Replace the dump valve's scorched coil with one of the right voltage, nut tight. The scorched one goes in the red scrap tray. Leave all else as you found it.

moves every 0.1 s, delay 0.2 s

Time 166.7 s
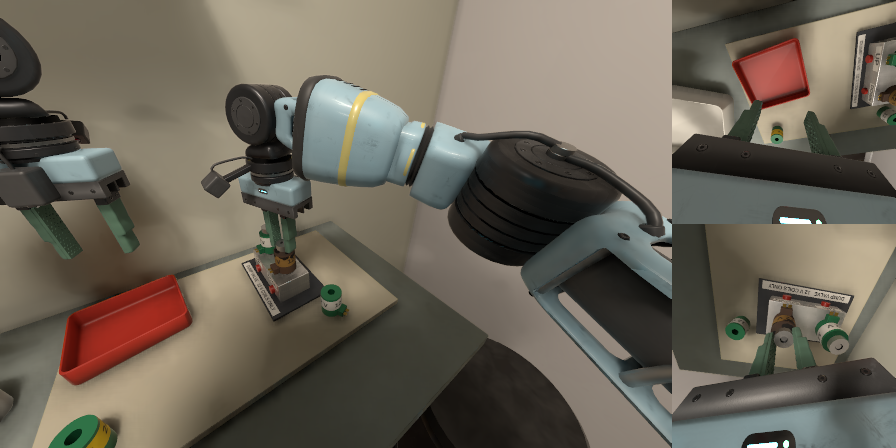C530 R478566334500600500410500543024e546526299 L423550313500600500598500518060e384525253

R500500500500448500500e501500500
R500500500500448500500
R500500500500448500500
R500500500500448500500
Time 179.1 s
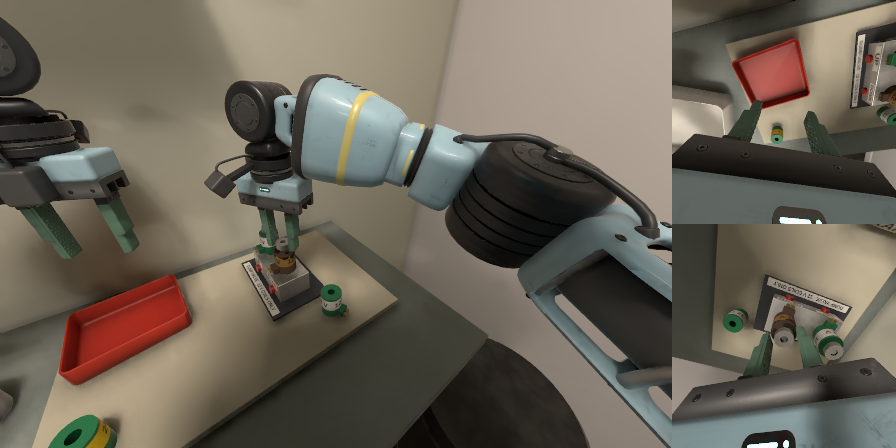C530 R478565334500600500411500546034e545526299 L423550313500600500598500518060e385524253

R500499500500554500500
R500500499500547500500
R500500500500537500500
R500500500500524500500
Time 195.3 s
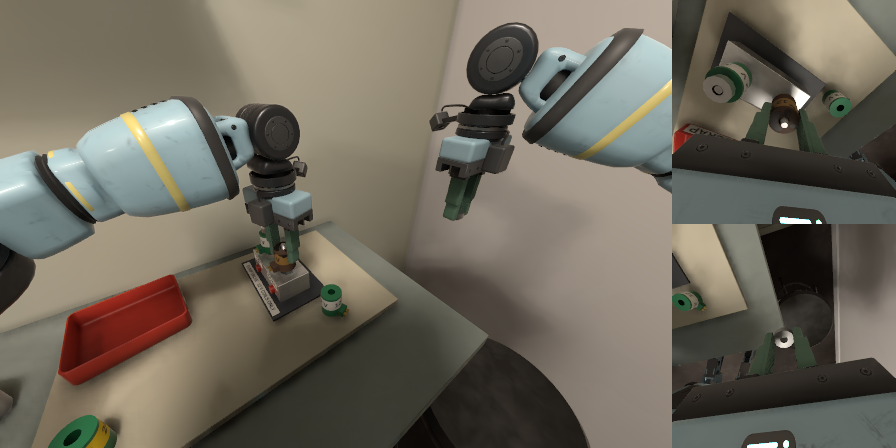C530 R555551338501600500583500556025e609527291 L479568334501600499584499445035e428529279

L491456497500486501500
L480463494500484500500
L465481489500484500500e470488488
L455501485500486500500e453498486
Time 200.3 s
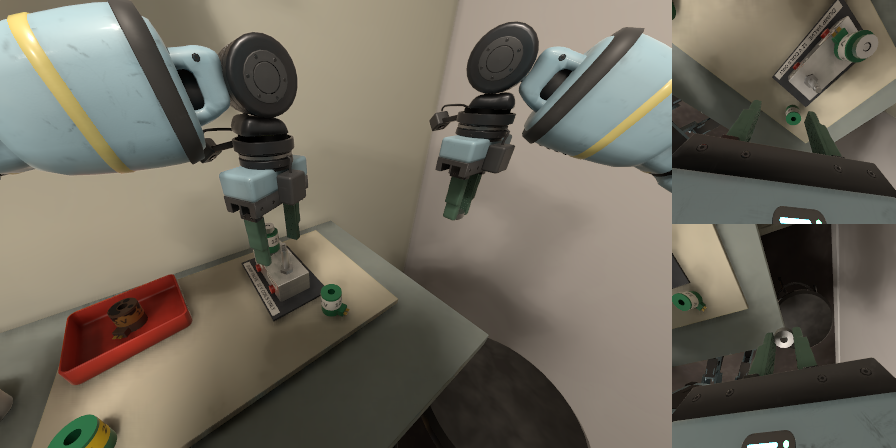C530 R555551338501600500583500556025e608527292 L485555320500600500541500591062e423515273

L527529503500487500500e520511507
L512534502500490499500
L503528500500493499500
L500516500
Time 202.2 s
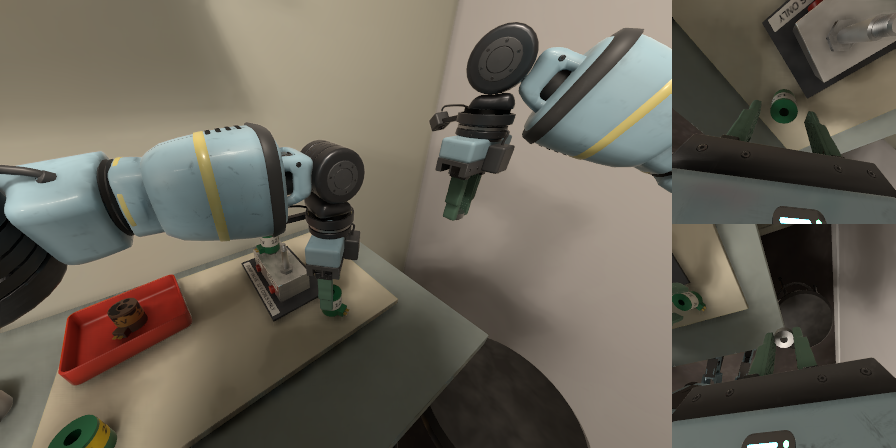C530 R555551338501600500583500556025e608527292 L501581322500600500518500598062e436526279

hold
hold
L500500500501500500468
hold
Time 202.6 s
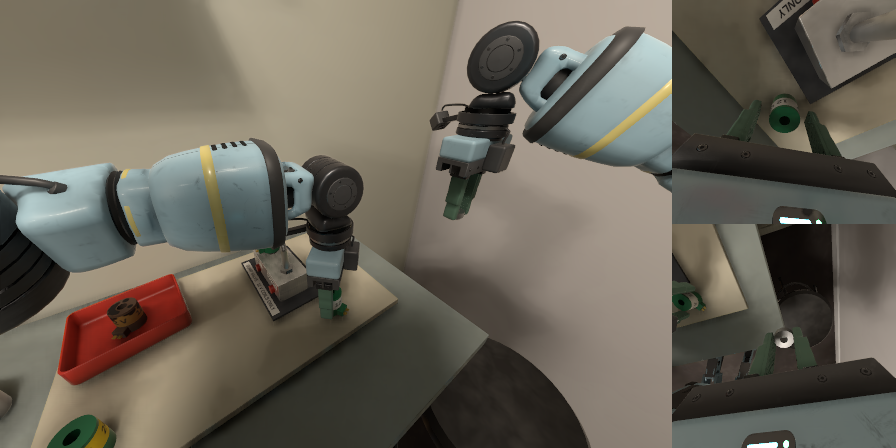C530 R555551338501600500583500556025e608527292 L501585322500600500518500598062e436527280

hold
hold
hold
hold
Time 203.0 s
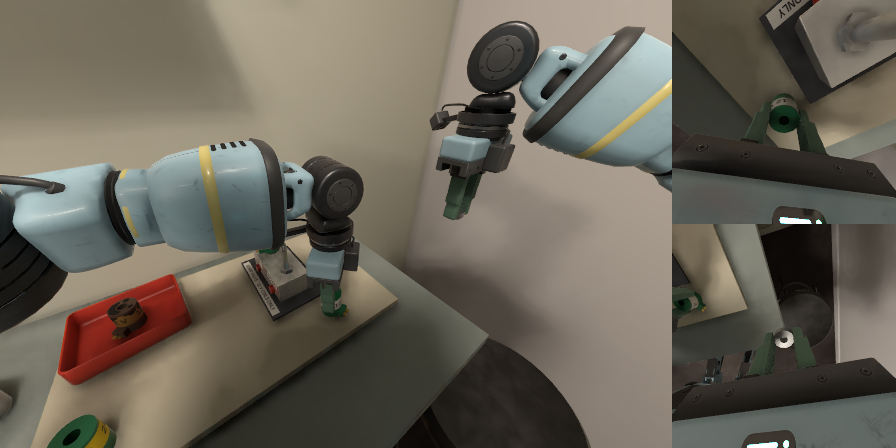C530 R555551338501600500583500556025e608527292 L501585322500600501518499598035e436527280

L500499501500500500493
L500499501500500500504
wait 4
L500497499500503500500
L500493499500506500500
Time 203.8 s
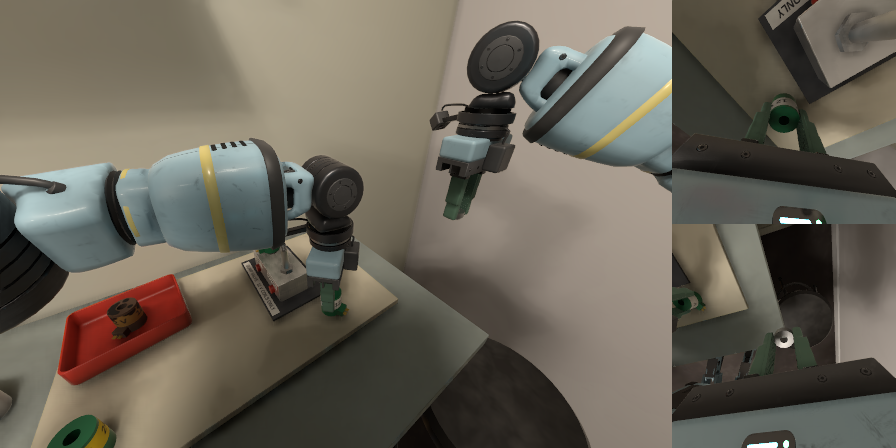C530 R555551338501600500583500556025e608527291 L501585322500600501518499598035e436527280

L500488500500511500500
L500485501500515500500
L500482501500517500500
L499481501500518500500
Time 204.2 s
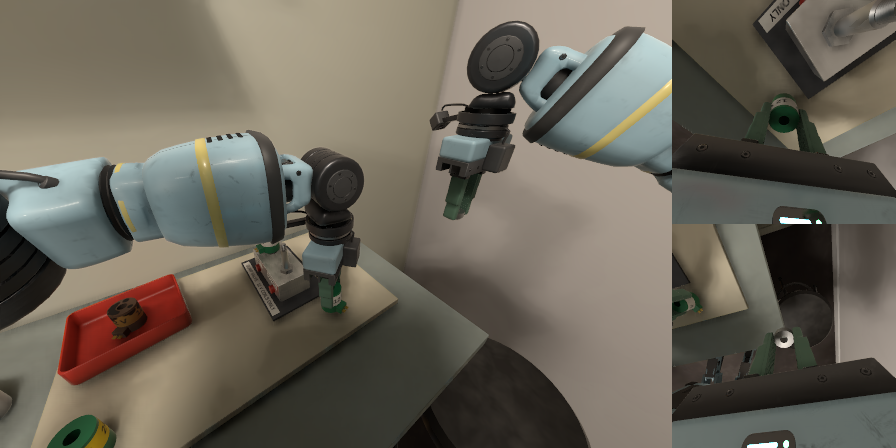C530 R555551338501600500583500556025e608527291 L501581322500600501530499595035e436526279

L498481501499519500500
L498482501500519500500
L498482501500519500500e502492498
L497482501500519500500e501491497
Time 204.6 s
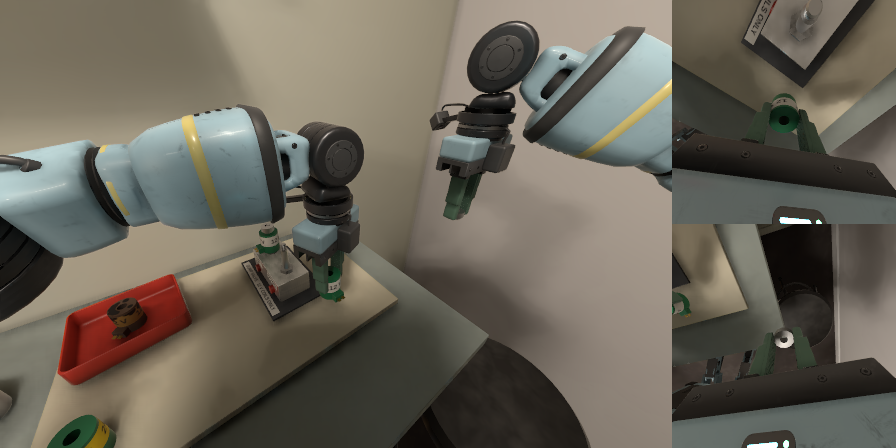C530 R555551338501600500583500556025e608527292 L500573322500600500556500583035e437525279

L498481501500519500500
L498482501500518500500
L498481501500519500500
L497482501500519500500
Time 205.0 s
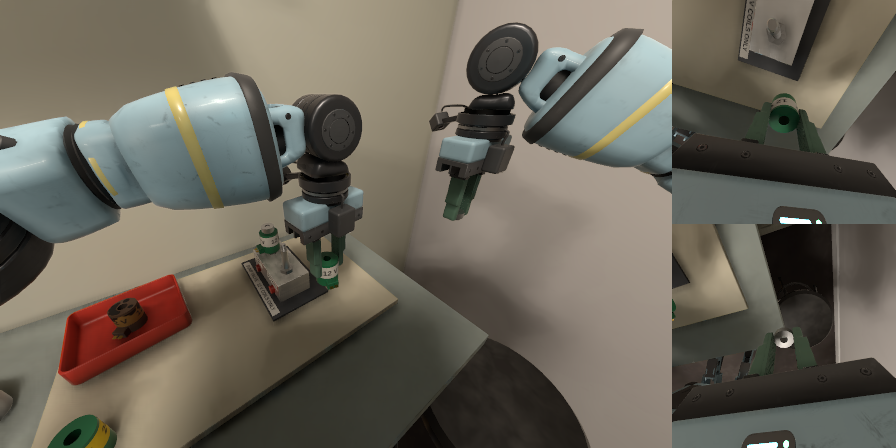C530 R555551338501600500583500556025e608527292 L499565323500600500577500564035e437522278

L497483502500519500500
L496485503500519500500
L494486504500519500500
L493487504500518500500
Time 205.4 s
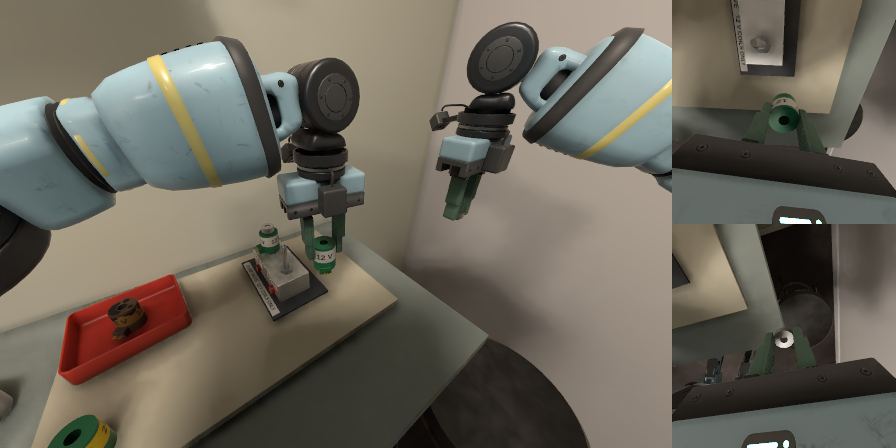C530 R555551338501600500583500556025e608527292 L498558323500600500592500539035e438520277

L492489504500519500500e498495497
L490491505500519500500
L489492507500519500500
L488494507500519500500
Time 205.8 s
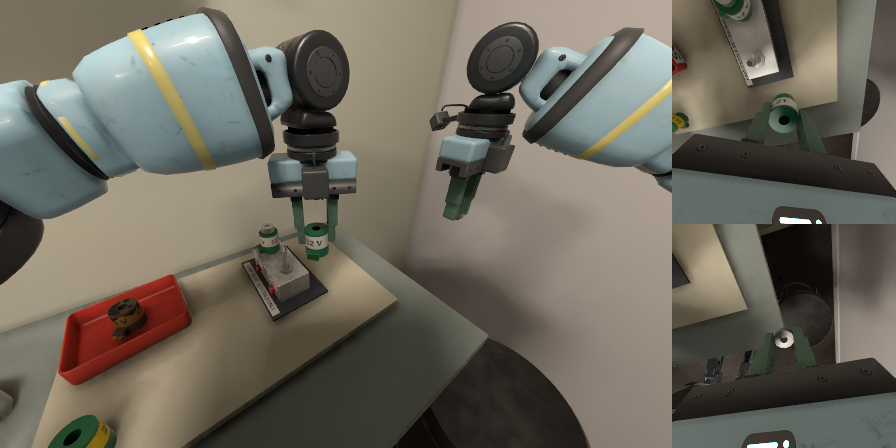C530 R555551338501600500583500556025e608527292 L495553325500600500599500511035e438518277

L486496507500519500500
L485497508500519500500
L485497509500519500500
L485498509500518500500
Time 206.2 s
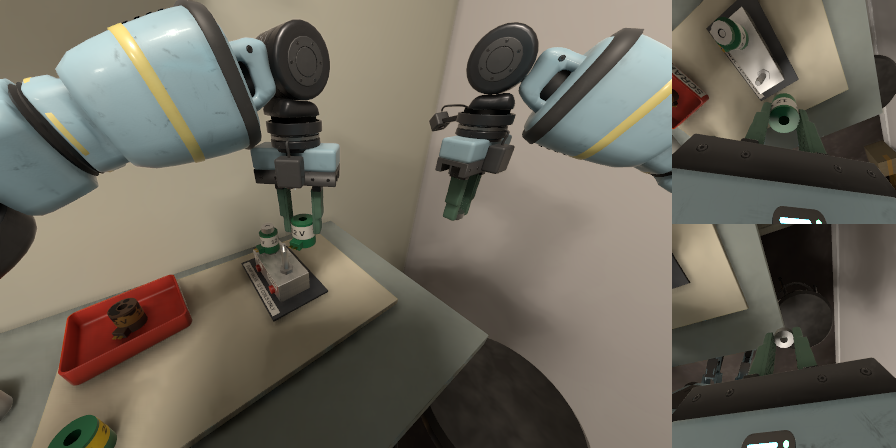C530 R555551338501600500583500556025e608527292 L489551328500600500598500482035e437519277

L485499508500518500500
L485500508500518500500e496498499
L489501506500515500500e496500499
L493503504500511500500e498502501
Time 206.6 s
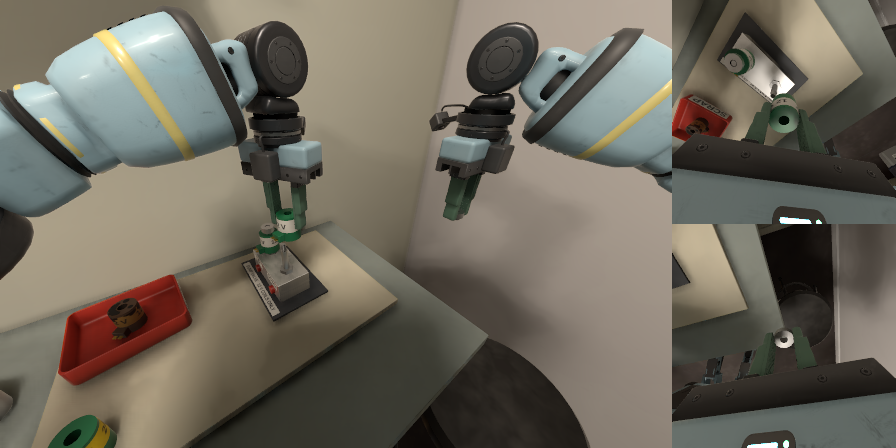C530 R555551338501600500583500556025e608527292 L483550332501600500590499456035e435520277

L495508503500507501500
L496511502
L498508500
hold
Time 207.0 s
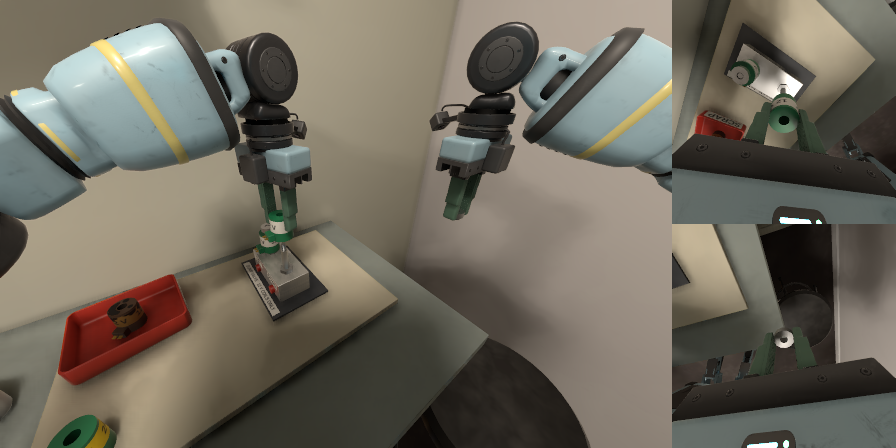C530 R555551338501600500583500556025e608527292 L479553334500600500582500443035e433521277

L500499500
hold
hold
L500501500
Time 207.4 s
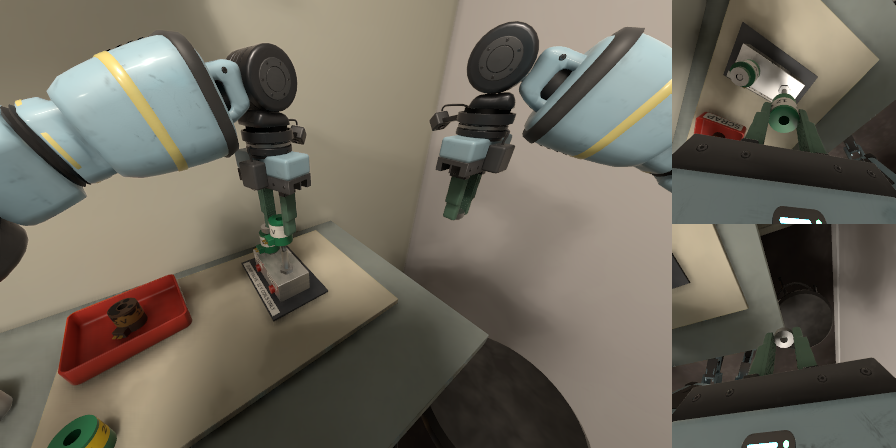C530 R555551338501600500583500556025e608527292 L479554334500600500582500443035e432522277

L500503500
L500505500
L500505499
L500505499
L500505500
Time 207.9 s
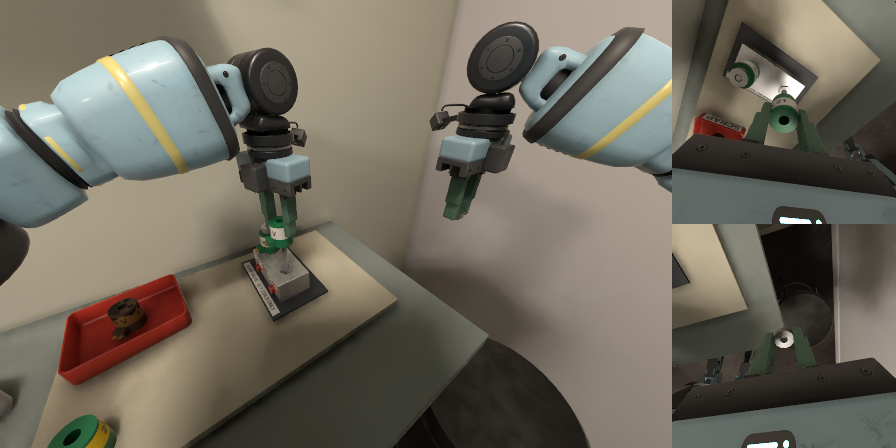C530 R555551338501600500583500556025e608527292 L479556334500600500583500443035e432522278

L500505500
L500505500
L500505500
L500505500
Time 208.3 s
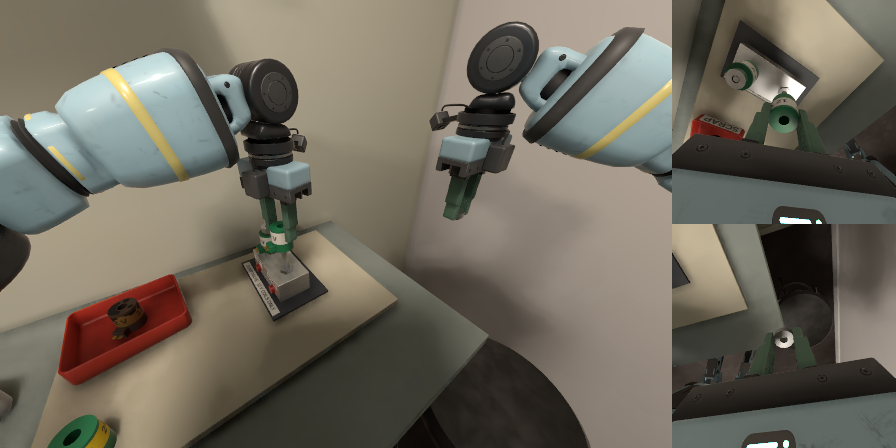C530 R555551338501600500583500556025e608527291 L479558334500600500583500444035e431524278

hold
hold
hold
L500505500
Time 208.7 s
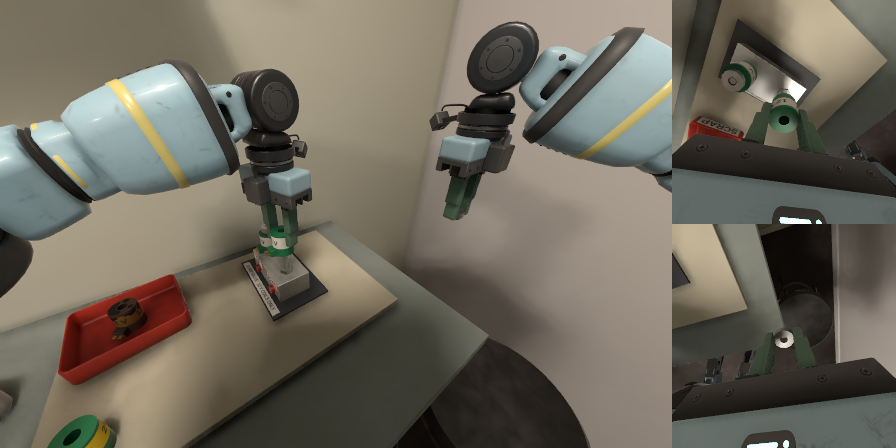C530 R555551338501600500583500556025e608527292 L479560334500600500582500443035e430525278

L500511500
L500516500
L500516500
L500514500
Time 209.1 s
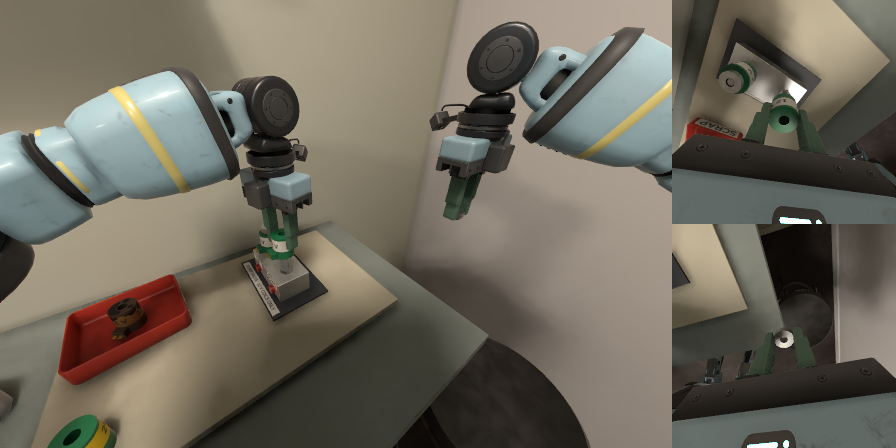C530 R555551338501600500583500556025e608527292 L479562334500600500583500444035e429526278

L500511500
L500508500
L500505500
L500503500
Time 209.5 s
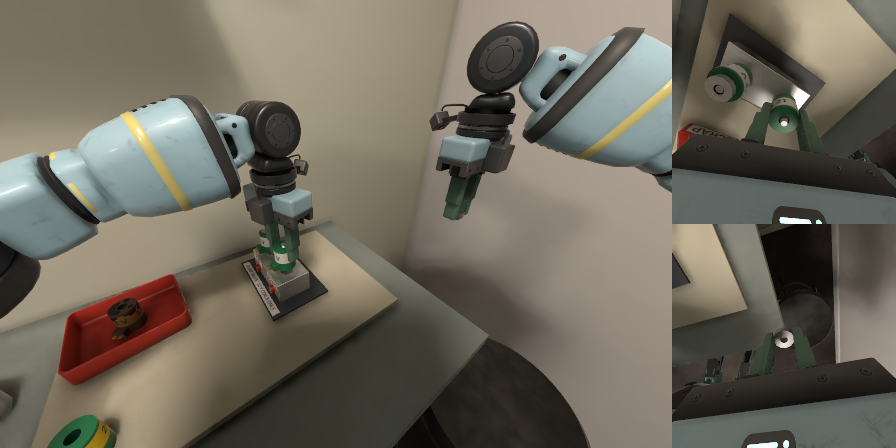C530 R555551338501600500583500556025e608527292 L479569334500600500583500444035e428530279

hold
hold
L500500500
hold
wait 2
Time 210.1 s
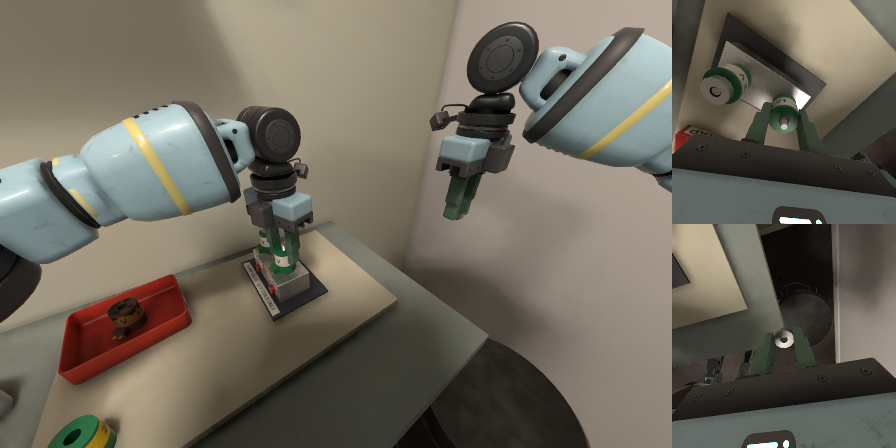C530 R555551338501600500583500556025e608527292 L479570334500600500583500444035e427530279

L500499500
hold
hold
hold
L500500500500500500523
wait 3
R498500500 L500499500
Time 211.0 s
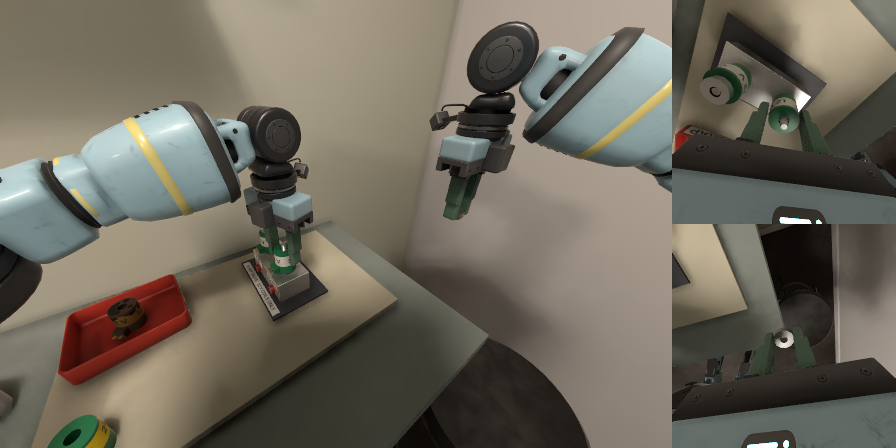C530 R555551338501600500583500556025e608527292 L479570334500600500583500444056e427530279

R491500499500499500500 L500493500
R480501499500497500500 L500483500
R466501498500495500500 L498470499
R454501498500494500500 L493462497
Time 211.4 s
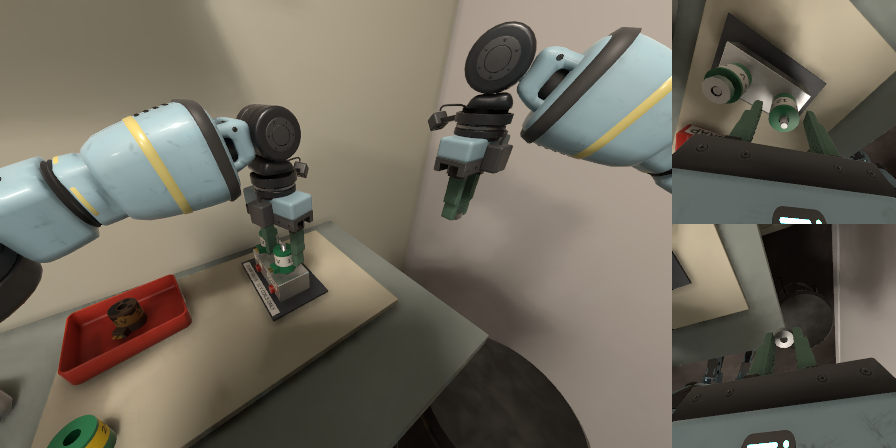C530 R553551338500600500582500557025e607527292 L479569334500600500583500444058e428530279

R447502497500494500500e463493513 L478467492
R444502497500493500500e460492511 L462478487
R443501497500493501500e457494510 L453489483500500499500e454494484
R444502497500493501500e455496508 L450496481e451491478
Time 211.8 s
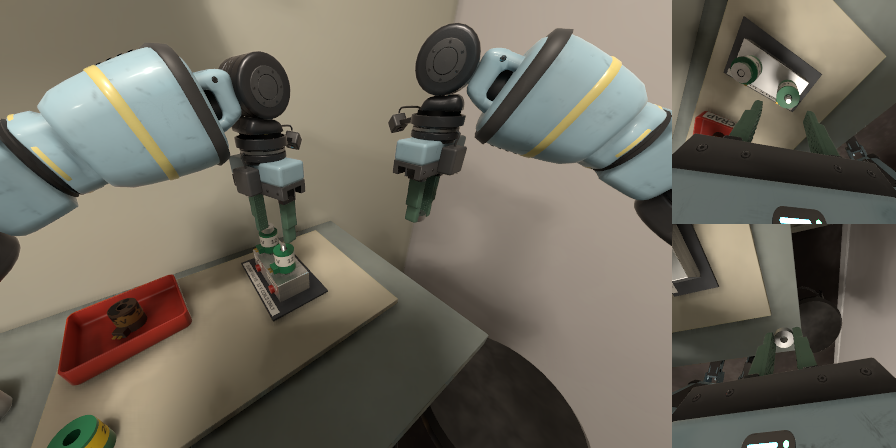C530 R535552337501600500577500563025e594525297 L475555332500600500582500443058e427524277

R444502497500492500500e452497506 L450499481e454494476
R444501497500492500500e450497503 L450499481e457500475
R444502497501493500500e449497499 L450499481
R446502497501493500500e449498495 L451499482
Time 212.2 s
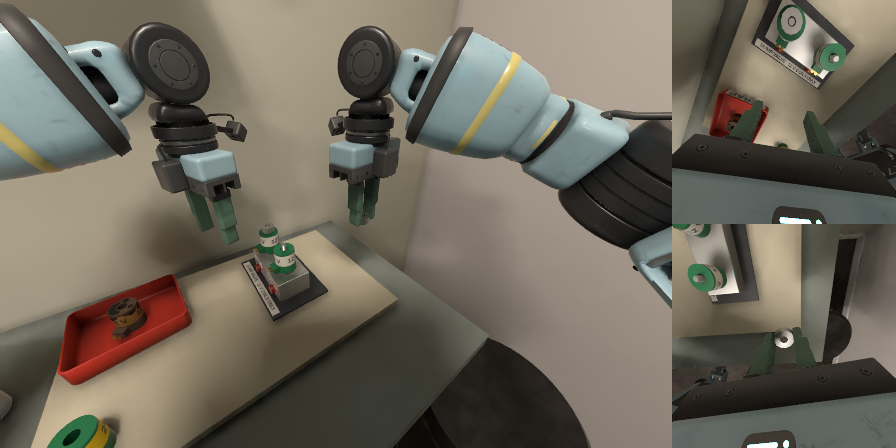C530 R511553335500600499570500572025e575523301 L454552325500600500582500443058e406521268

R450503497500493500500e449499492 L454499482
R458506497500494501500e458501492 L458499484
R472511498 L469498488
R485515500500498500500 L480499493
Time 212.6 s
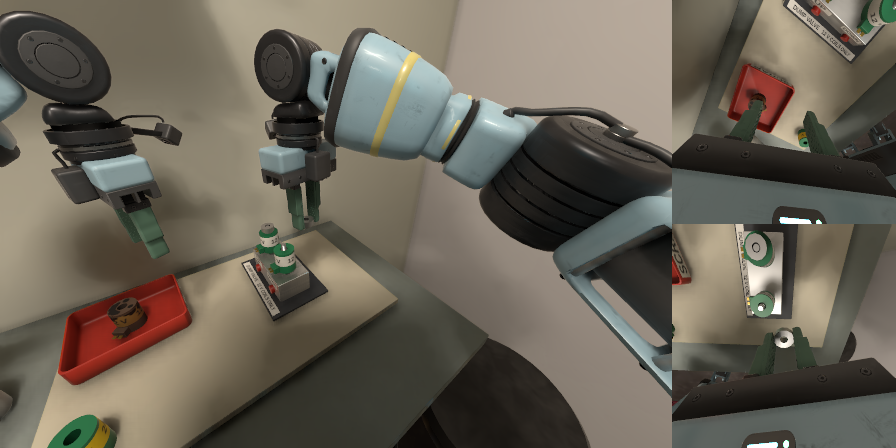C530 R487554334501600499562500579025e551522299 L433552317501600500582500443058e390523257

R494517501500499500500 L491500497
R498515500
R500509500
hold
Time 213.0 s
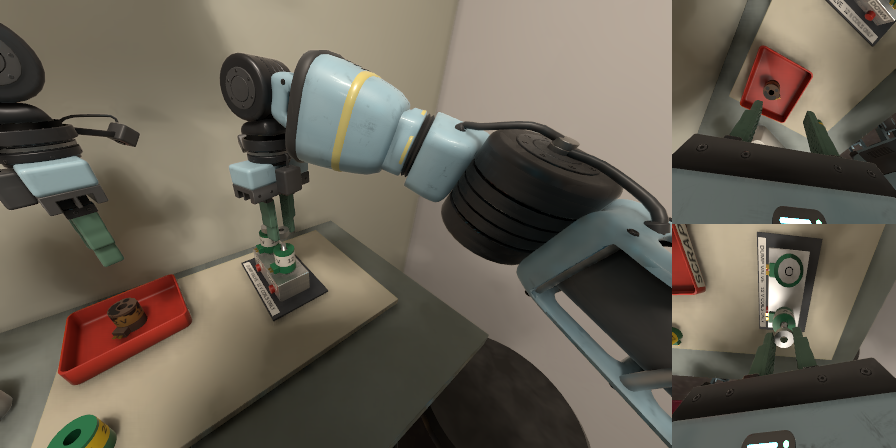C530 R478560334500600500559500581025e544525298 L423551313500600500582500443058e384524252

hold
hold
R500501500
R500503500
R500504500
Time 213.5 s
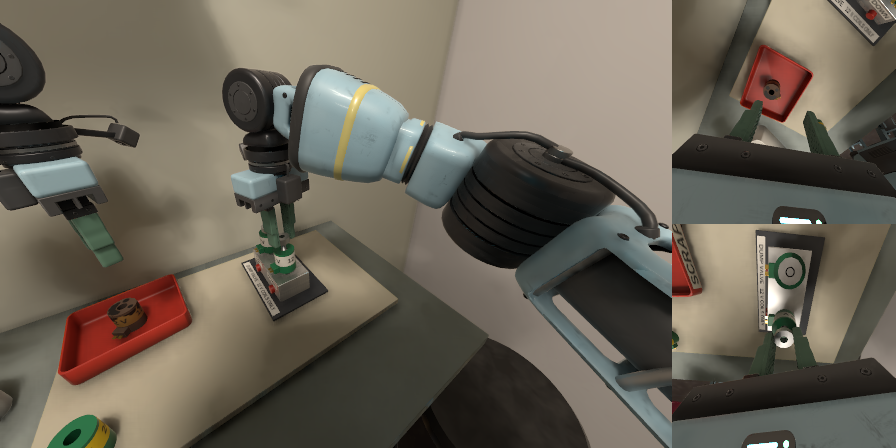C530 R478562334500600500559500581025e545526299 L423551313500600500582500443058e384524252

R500504500
R500504500
R500503500
R500503500
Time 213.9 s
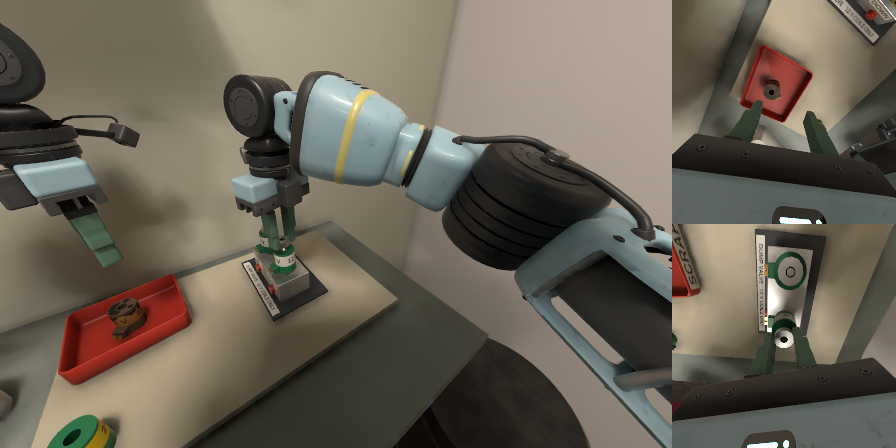C530 R478564334500600500559500581025e545527299 L423551313500600500582500443058e384524252

R500503500
R500504500
R500500500
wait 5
R500500500500504500500
R500500500500510500500
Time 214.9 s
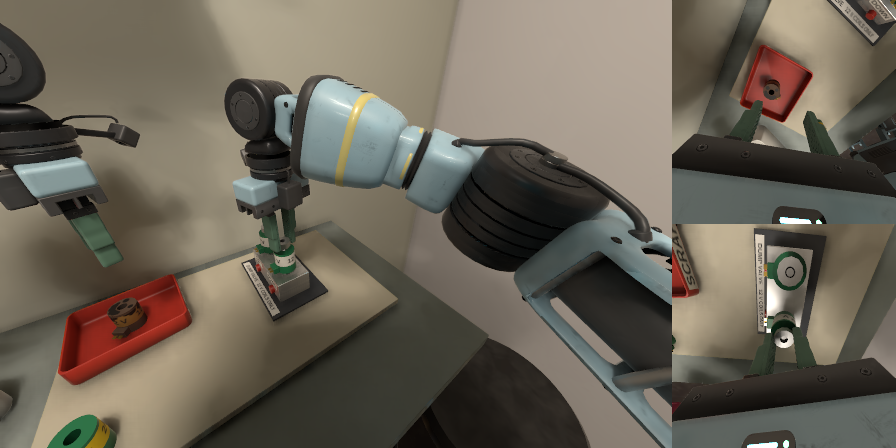C530 R478564334500600500559500581025e545528300 L423551313500600500582500443058e384524252

R500500500500527500500
R500500500500543500500
R500500500500550500500e501496499
R500500500500552500500
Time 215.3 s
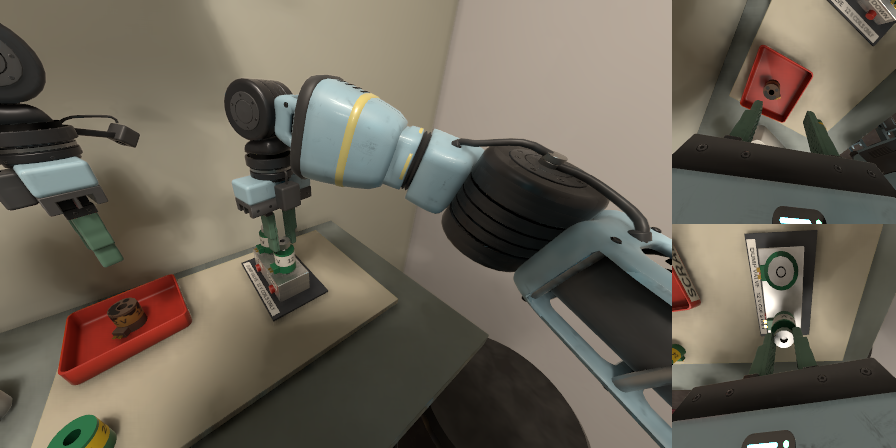C530 R478564334500600500574500568025e545528300 L423551313500600500582500443058e384524252

R500500500500552500500
R500500500500552500500e502498499
R500501500500552500500
R500501500500552500500e501496499
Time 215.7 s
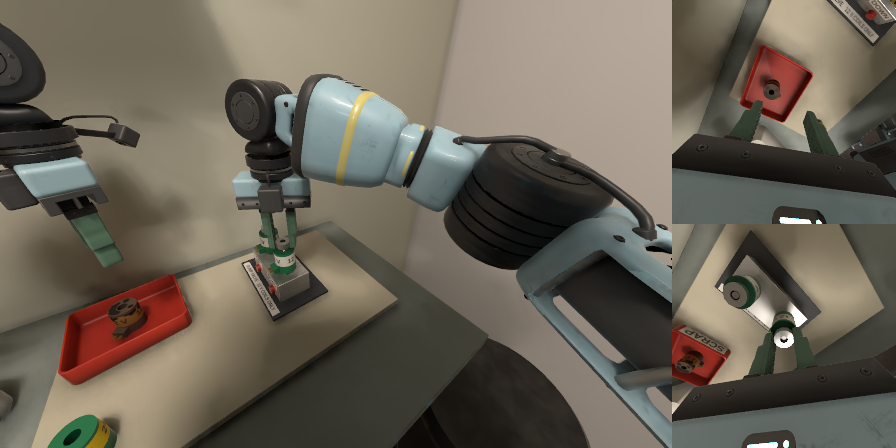C530 R478565334500600500600500498025e545527300 L423551313500600500582500443058e384524252

R500501500500552500500
R500501500500553500500
R500501500500552500500e501496499
R500501500500552500500
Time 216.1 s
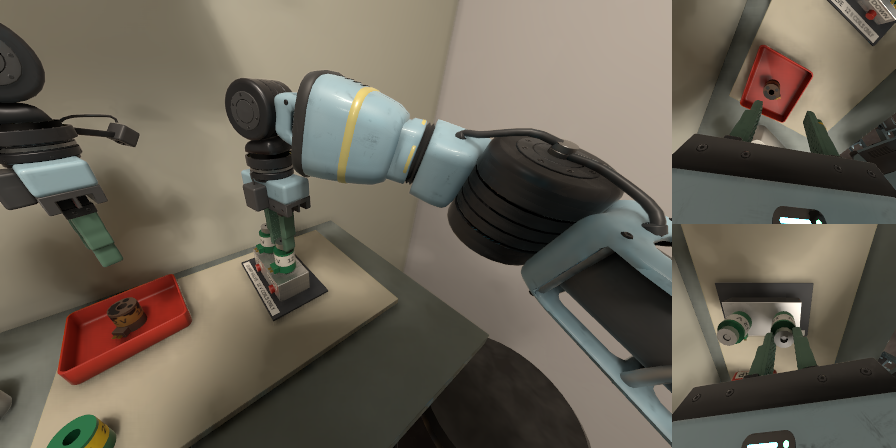C530 R478564334500600500562500421025e546525299 L423551313500600500582500443058e384524252

R500501500500552500500
R500501500500552500500e501497499
R500501500500552500500
R500501500500552500500e500494498
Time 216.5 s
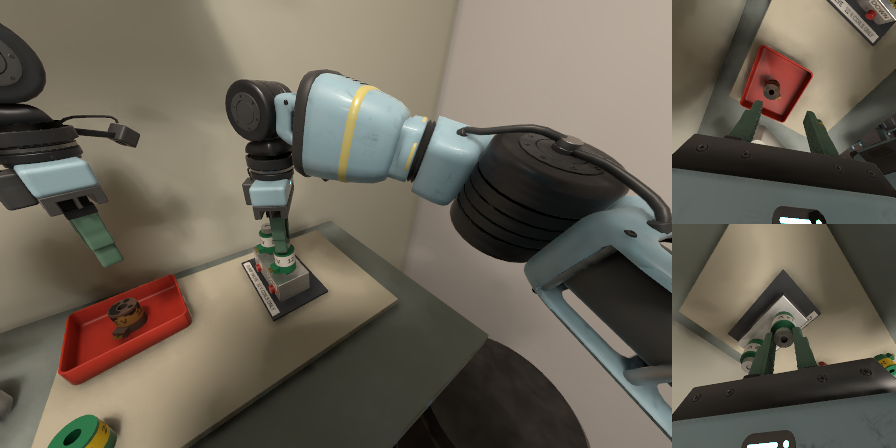C530 R478565334500600500488500401025e546524299 L423551313500600500582500443058e384524252

R500501500500552500500
R500501500500552500500
R500501500500552500500e500495498
R500501500500551500500
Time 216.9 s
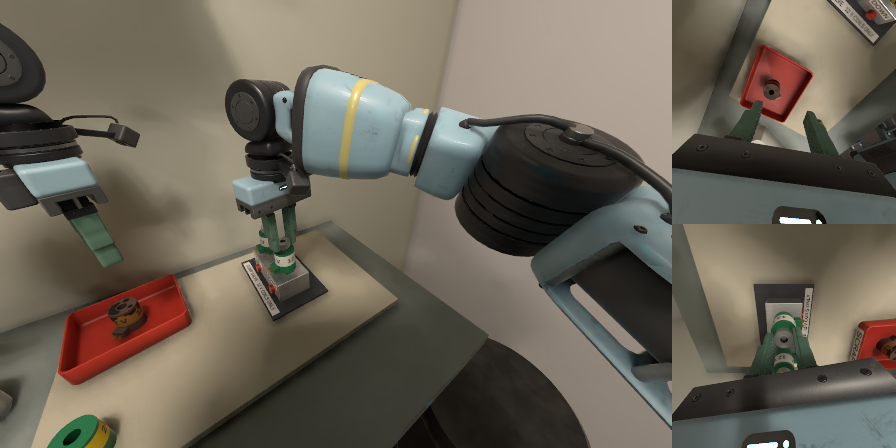C530 R478565334500600500428500431025e546522298 L423551313500600500582500443058e384524252

R500501500500551500500
R500501500500552500500e499495498
R500501500500552500500
R500501500500552500500
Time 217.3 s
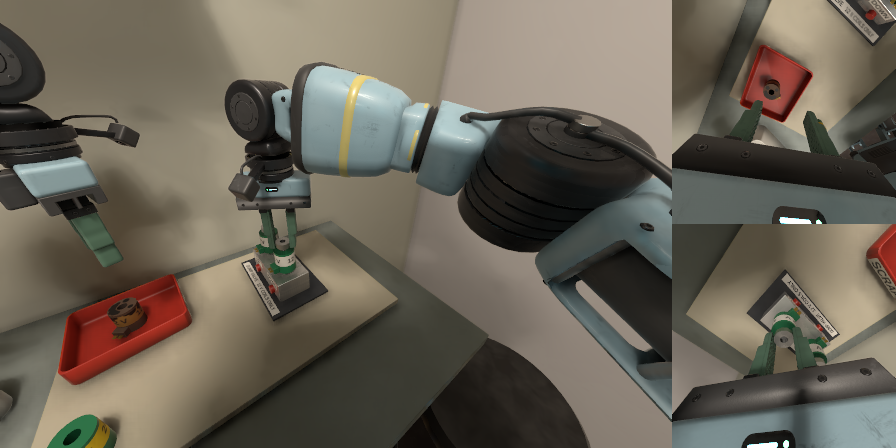C530 R478565334500600500401500511025e546519297 L423551313500600500582500443058e384524252

R500501500500552500500e500494497
R500501500500552500500
R499501500500552500500
R499501500500551500500e498494496
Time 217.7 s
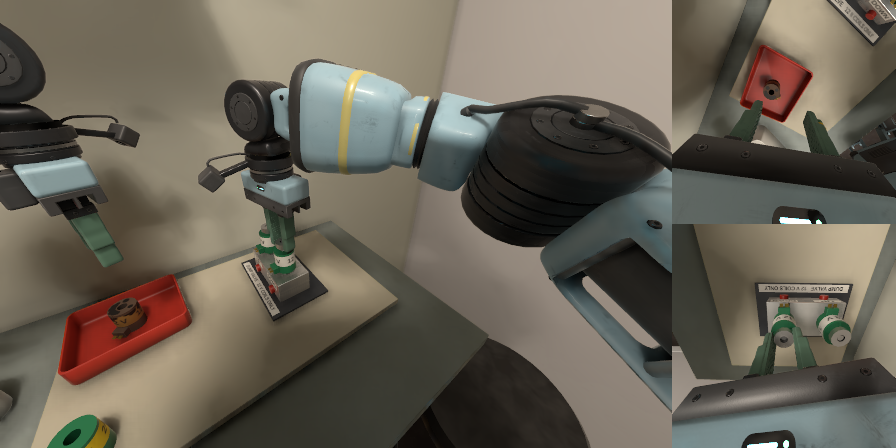C530 R478565334500600500430500571025e545518296 L423551313500600500582500443058e384524252

R499501499500544501500
R499501500500534500500
R499501500500519500500
R499501500500507501500
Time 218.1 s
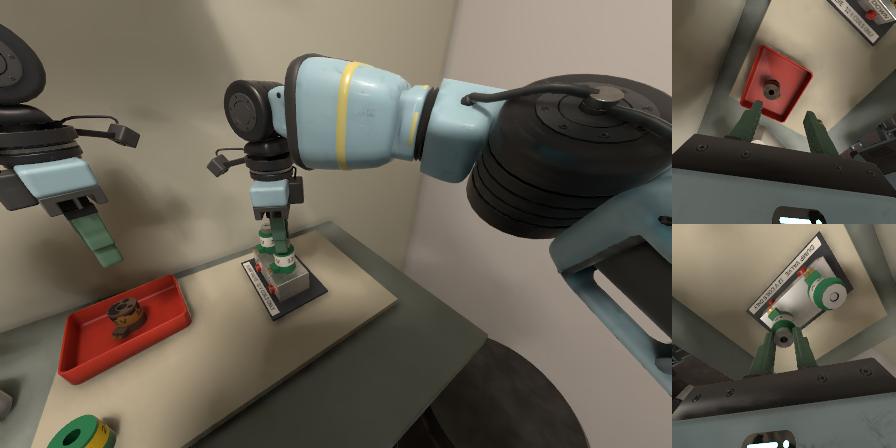C530 R479565334501600500502500600025e545515295 L423551313500600500582500443058e384524252

hold
hold
R500500500500500500500
hold
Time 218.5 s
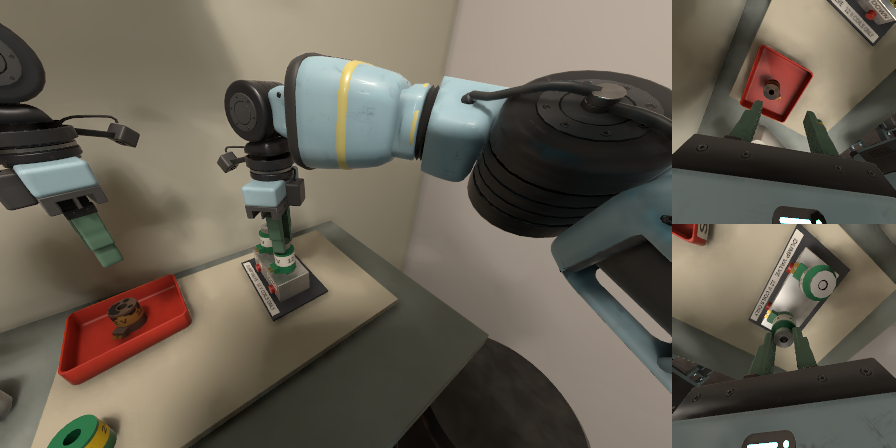C530 R479565334501600500515500599025e545515295 L423551313500600500582500443058e384524252

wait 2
R500501500500495500510
R499501500500489500500
R499501500500473500500
R500500500500457500500
R501500500500450500500e504504502
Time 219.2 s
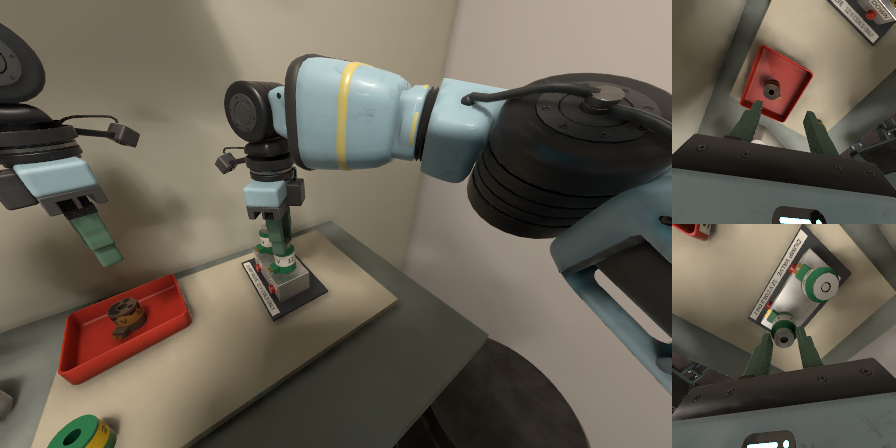C530 R478565334501600500507500600035e545516295 L423551313500600500582500443058e384524252

R500500500500448500500
R500500500500448500500
R500500500500448500500e501504502
R500500500500448500500
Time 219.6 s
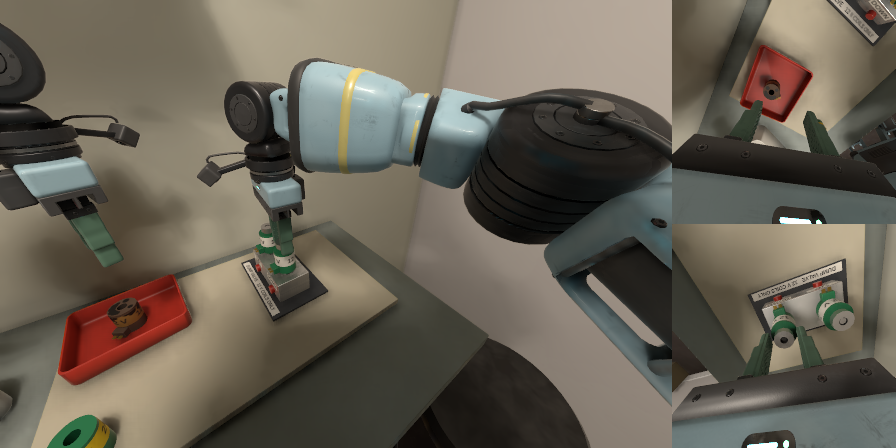C530 R478565334500600500440500580035e545518296 L423551313500600500582500443058e384524252

R500500500500448500500
R500501500500448500500e502505502
R500500500500448500500
R500500500500448500500
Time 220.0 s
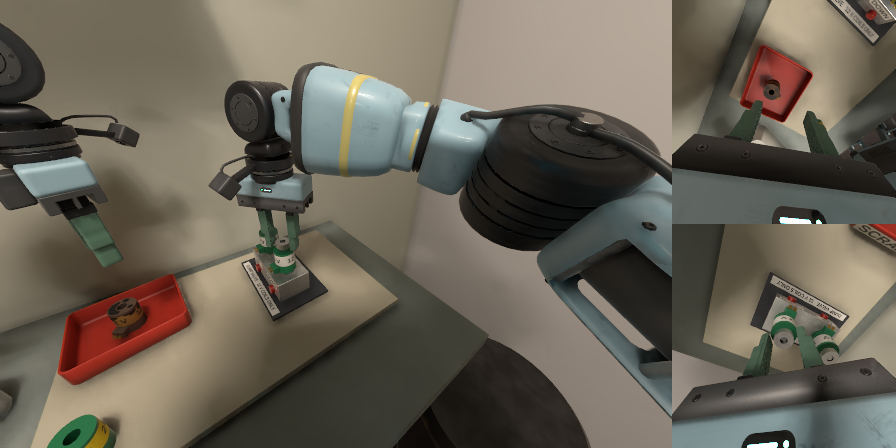C530 R478565334500600500401500515035e546520298 L423551313500600500582500443058e384524252

R500500500500448500500e499504502
R500500500500448500500
R500500500500448500500
R500501500500448500500e499503501
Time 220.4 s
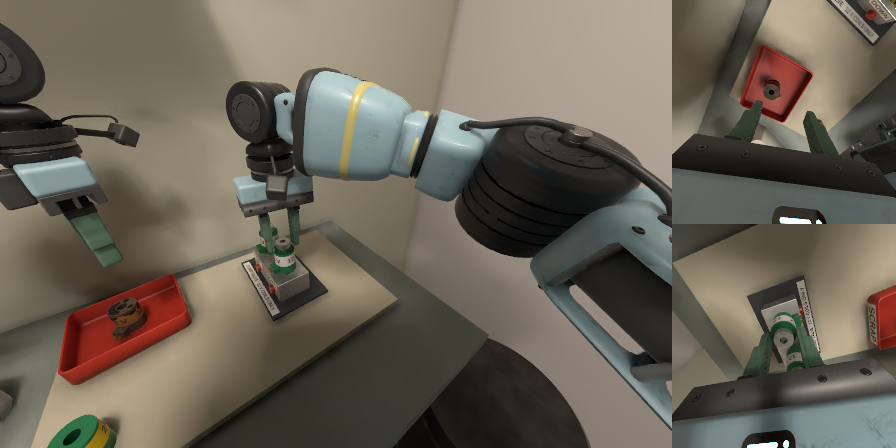C530 R478565334499600500420500441035e546522298 L423551313500600500582500443058e384524252

R500500500501448500500
R500500500501447500500
R500500500500447500500e499504501
R500500500500448499500
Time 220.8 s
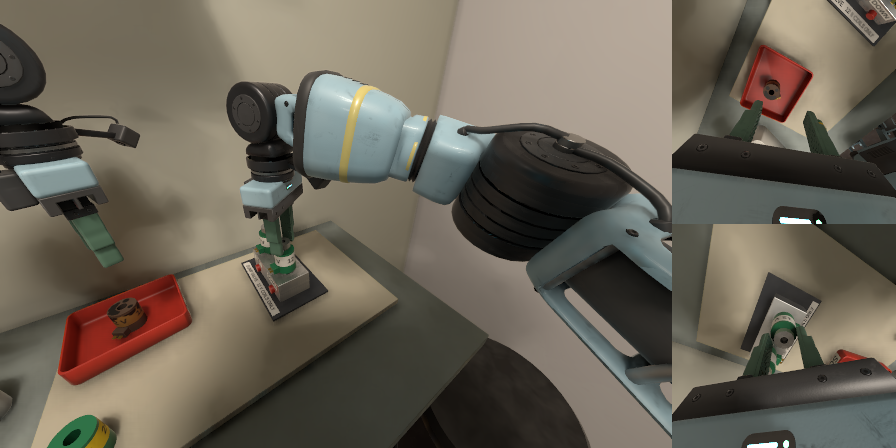C530 R478565334499600500485500401035e546524299 L423551313500600500582500443058e384524252

R500499500500448500500
R500500500500448500500e500501500
R501500500500448500500
R500500500500448500500
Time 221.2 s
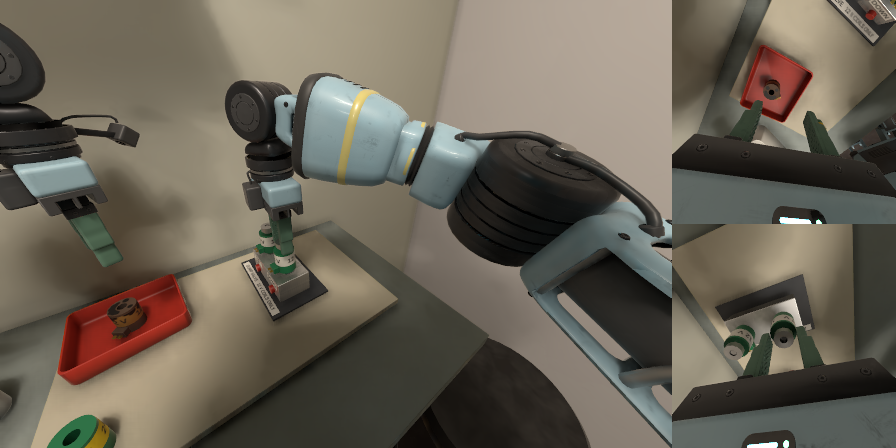C530 R478565334499600500567500426035e546526299 L423551313500600500582500443058e384524252

R500500500500448500500e498502501
R500501500500448500500
R500500500500447500500
R500500500500448500500e500502500
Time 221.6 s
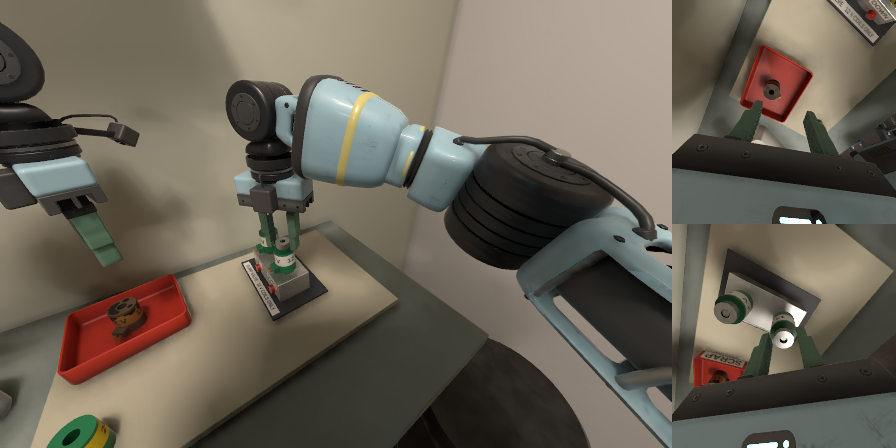C530 R478565334500600499599500485035e545527300 L423551313500600500582500443058e384524252

R500500500500449500500
R500500500500456500500
R500500500500465501500
R500500500500480501500
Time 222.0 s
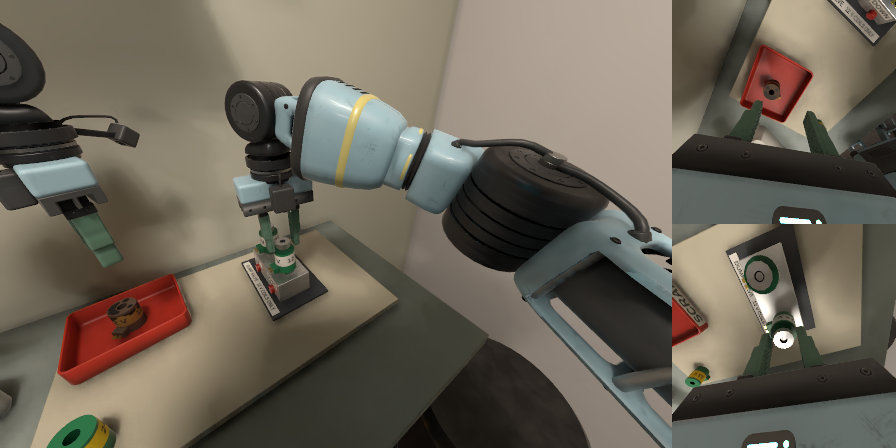C530 R478565334501600500581500559035e545528300 L423551313500600500582500443058e384524252

hold
hold
R500500500500504500483e501496499
R500500500500510500500
